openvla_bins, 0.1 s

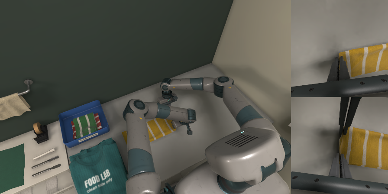R 164 133 1281, 10 82 56, -91 31 -29, 5. L 207 205 1224, -16 38 91, -91 30 -28, 4. Base. Camera 1119, -4 -61 -79

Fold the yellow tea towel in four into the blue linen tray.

127 124 122 128 128 128 0 127 124 123 129 129 127 0 128 128 128
